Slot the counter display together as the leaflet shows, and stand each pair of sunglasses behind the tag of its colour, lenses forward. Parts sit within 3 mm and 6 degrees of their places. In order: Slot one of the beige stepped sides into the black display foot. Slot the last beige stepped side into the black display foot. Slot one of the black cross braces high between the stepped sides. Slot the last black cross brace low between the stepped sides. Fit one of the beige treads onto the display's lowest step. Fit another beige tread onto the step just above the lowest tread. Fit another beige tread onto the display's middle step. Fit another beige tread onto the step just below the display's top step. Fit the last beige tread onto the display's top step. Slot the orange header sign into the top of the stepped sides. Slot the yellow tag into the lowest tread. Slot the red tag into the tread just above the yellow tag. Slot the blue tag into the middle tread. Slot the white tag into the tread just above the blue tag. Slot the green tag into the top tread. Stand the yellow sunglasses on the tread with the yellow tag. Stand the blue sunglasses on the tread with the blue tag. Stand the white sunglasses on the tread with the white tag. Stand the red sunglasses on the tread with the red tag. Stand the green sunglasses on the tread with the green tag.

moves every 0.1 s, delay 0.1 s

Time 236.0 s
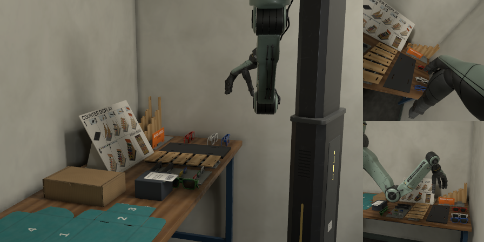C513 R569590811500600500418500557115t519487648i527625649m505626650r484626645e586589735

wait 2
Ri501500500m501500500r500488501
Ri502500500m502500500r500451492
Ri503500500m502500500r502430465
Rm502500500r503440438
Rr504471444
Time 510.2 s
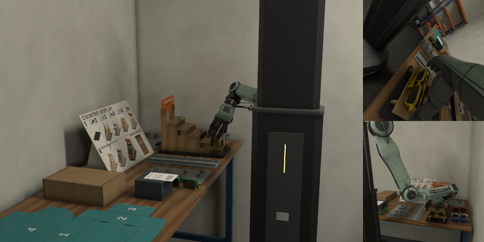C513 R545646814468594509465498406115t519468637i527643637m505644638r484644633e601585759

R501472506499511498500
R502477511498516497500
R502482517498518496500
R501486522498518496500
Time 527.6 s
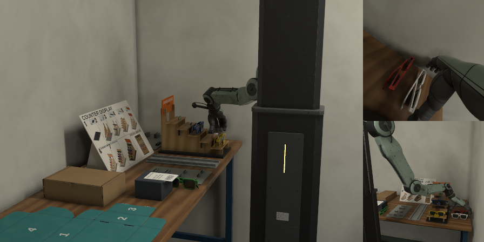C513 R542655864500600500534500594115t519472639i527640640m505640641r484641637e585579766

R500508499
R500502500500500500500
hold
Rt500502501i500496502m500499501r500498501
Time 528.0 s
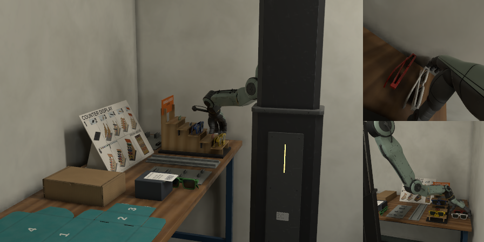C513 R542659864500600500535500594115t519472639i527640640m505640641r484641637e584578767

Rt500506504i500493505m500495504r500494504
Rt500509506i500490507m500492506r500491506
Rt500511507i500489507m500490507r500490507
Rt500501500i500495502m500496502r500495503
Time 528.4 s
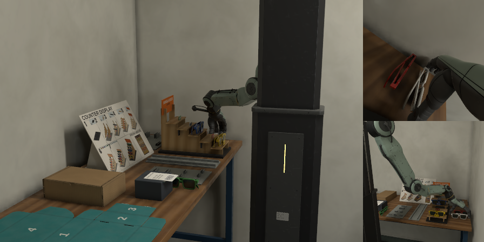C513 R542659864500600500535500594115t519476642i527636644m505636644r484635640e584578767

Rt501502499i500493502m500501498r500496502
Rt501507500i500491502m500502497
Rt501512503i500491503m500500499
Rt500511503m500499500
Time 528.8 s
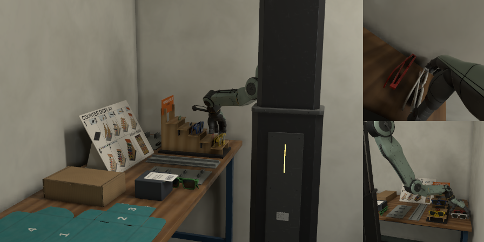C513 R542659864500600500535500594115t520477642i527633645m505633645r484629644e584578767

Ri499488505m500498501r500498501
Ri499487505
Rt500505501i499486505
hold
R500499500
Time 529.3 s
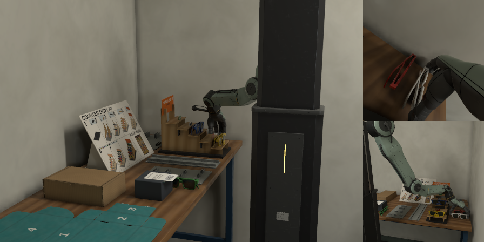C513 R542659864500600500535500594115t520481643i528636644m505631646r484627645e584578767

R501493500
R501485500
R502472500
R503460499
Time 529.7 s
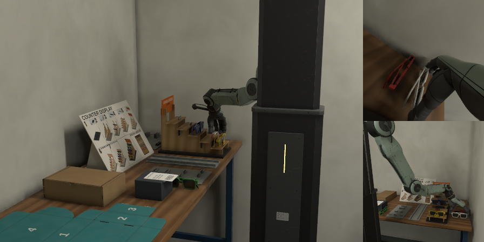C513 R542654864500600500535500594115t520480643i528636644m505630646r484626645e586579765

R503452496
R502448493
R499449487
R493453481500500499500
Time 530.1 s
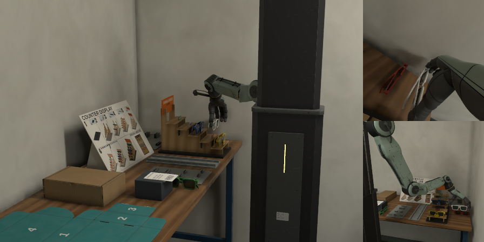C513 R543635862499600501535500594115t520480643i528636644m505630646r484626645e588581762

R481460477
R469467474
R461476473
R457484471
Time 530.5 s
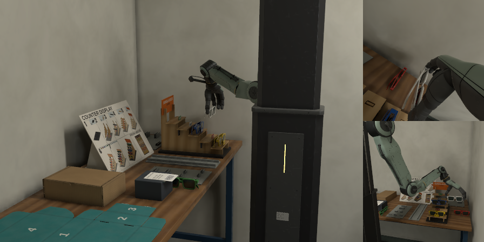C513 R534616851500600501535499594115t520480643i528636644m505630646r484626645e582581759

R458495468
R460503467
R467509469500500500500
R473511473
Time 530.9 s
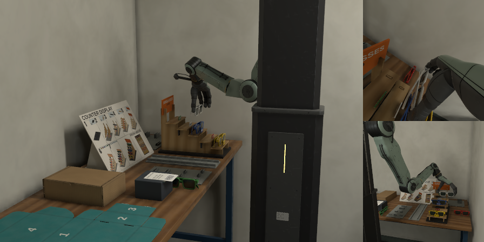C513 R517614839501600501535499594115t520480643i528636644m505630646r484626645e576579757

R479511478
R484509483
R489512489
R494514494500499500500
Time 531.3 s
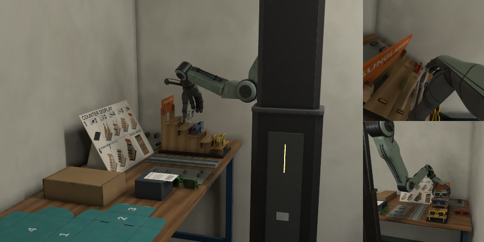C513 R507620828501600502535498594115t520480643i528636644m505630646r484626645e572578753

R498510498
hold
Rt499505501i500486505
hold
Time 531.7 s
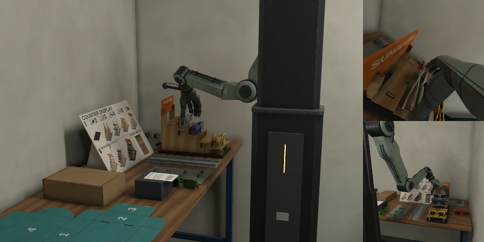C513 R506623827501600502535498594115t520480643i528636644m505630646r484626645e572579752

hold
R501503500500500501500
R501506500
R501506500499500501500
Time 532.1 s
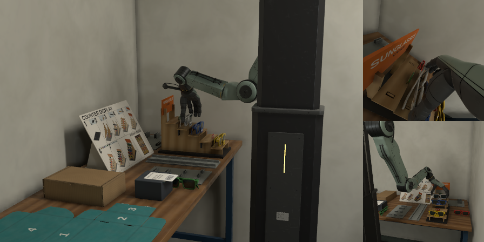C513 R506624827500600501535499594115t520480643i528635644m505630646r484626645e573579752

R501505500
hold
hold
hold
hold
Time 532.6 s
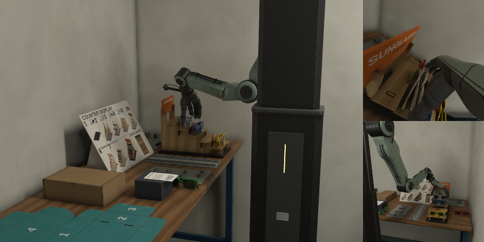C513 R506626827499600501535499594115t520480643i528637644m505630646r484626645e573579752

hold
Rt500503501i499493503
Rt500501500i500500501
Rt500499500i500501500m500501500r500501500
Rt500499499m500501499r500501499
Rt499499499i500500499m500502499r500502499
Rt497499498m500502498r500502499
Rt500495497i500504496m500506497r500506497
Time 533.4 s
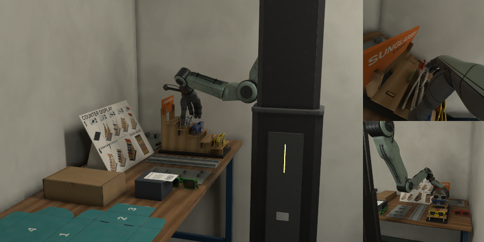C513 R506626827499600501535499594115t519478641i528638643m505632645r484628644e573579752

Rt501493496i499506494m500507496r500509494
Rt500495497i499503496r500511493
Rt500499499i499500499m500503498
Rt500501501
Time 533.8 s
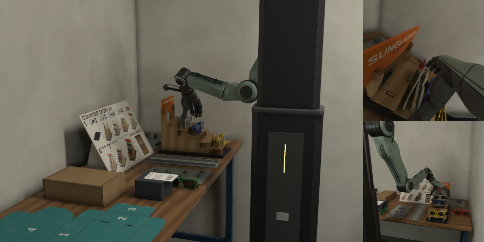C513 R506626827499600501535500594115t518472638i527642638m505639641r484639637e573579752

Ri500498502m500501500
hold
hold
hold
R500490500500499500500t500503503i500496503m500497503r500496503
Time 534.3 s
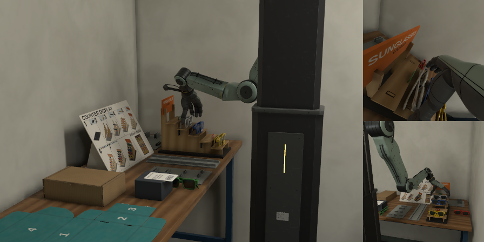C513 R506626827499600501535500594115t519473639i527640640m505640641r484641637e573579752

R500482501500498500500t500507505i500492505m500493505r500492505
R501486501500496499500t500510506i500489506m500490506r500489507
R502494502500493499500t501510505i500489506m500489506r500489506
R502497503500492499500i500489505m500489504r500489504
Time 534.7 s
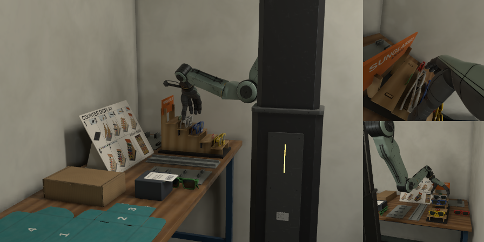C513 R506621827500600501531499595115t519479643i527633645m505634645r484633642e573579752

R502498504500492499500t500506503i500489503m500489502r500489502
R502497505500492500500t500508503i500490502m500489501r500489500
R503497505500492500500t500509502i500492500m500490500r500489500
R503497505500492499500t500510501i500492500m500490500r500489500
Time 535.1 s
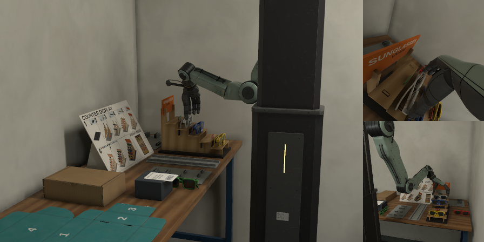C513 R507619829501600501519499598113t519487648i527618650m505620649r484619646e576580752

R503497505500492499500t500507500i500491500m500490500r500489500
R504497506500491499500t500508500i500490500m500489500r500489500
R504497507500490500500t500509500i500489500m500489500r500489500
R505496509500489499500t500510500i500489500m500489500r500489500
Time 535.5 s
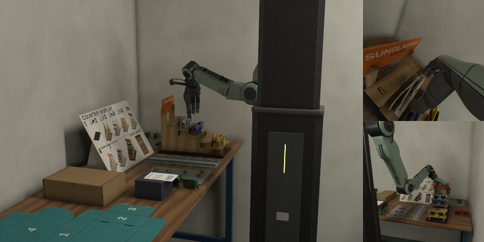C513 R509618832502600501504499600086t520500649i527606650m505605649r484603645e579581752

R505495511500488499500t500511500i500489500m500489500r500489500
R506496513500485499500t500511500i500489500m500489500r500490500
R507498515500483499500t500511500i500494500m500495500r500495500
R508501518500482499500t500511500i500495500m500496500r500497500
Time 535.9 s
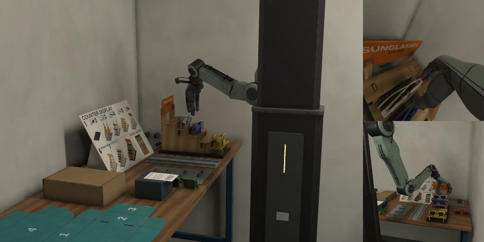C513 R511616837504600501483500598059t520513649i527592650m505591650r484590645e583582754

R508504520501482499500t500505500i500499500m500501500
R508507521501483499500i500496500m500497500
R508510522501483499500i500499500m500499500
R507514524501482499500t500504500i500498500m500497500
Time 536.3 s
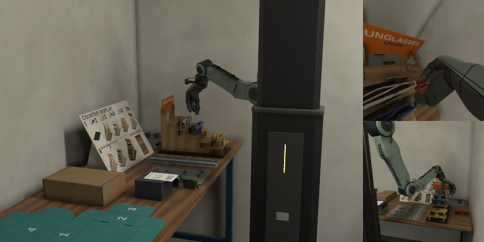C513 R515618846506600503457500590049t520520649i527588650m505589650r484588645e586582758

R507517524501482499500t500503500i500499500m499500500
R508519524501482499500t500508499i500496499m500499500
R507522523501482499500t500502500i501500500
R507525521502482499500t500503500i500499500
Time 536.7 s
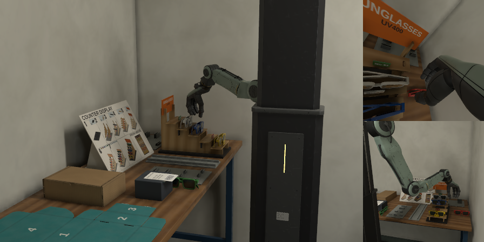C513 R518627857507600506433500574042t520526648i527585649m505588649r484588645e587580766

R507527520502482499500t500499500i500502500
R507529519502483499500i500501500
R506529518502483500500
R506528515501483500500
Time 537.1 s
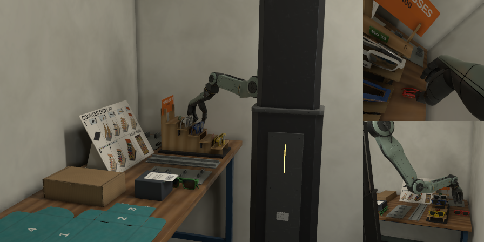C513 R521639866506599510415500553043t520525648i527587650m505588649r484588645e587575775

R505525512501484499500
R503522507501488499500
R501518502501492500500
R501510500
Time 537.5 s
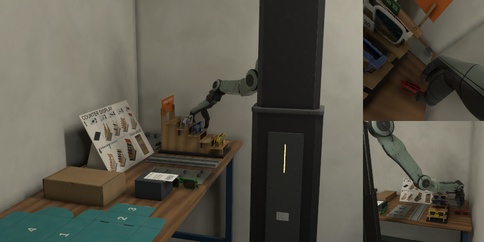C513 R522649871505599512407501536043t520525648i528587650m505588649r484588645e586570782

hold
hold
hold
hold
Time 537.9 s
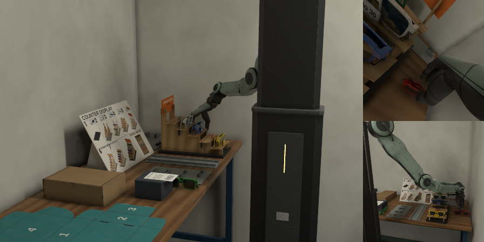C513 R523651871505599513406500533043t520525648i528587650m505588649r484588645e586569784

R500507500
R500513500
R500514500
R500512500
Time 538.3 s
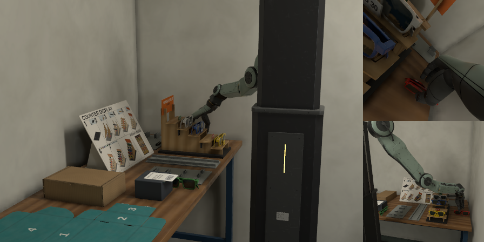C513 R522656871505599513406500533043t520525648i528587650m505588649r484588645e585568786

R500507500
hold
hold
Rt500501500i500499500m500499500r500498500
Rt500504500i500496500m500496500r500495500
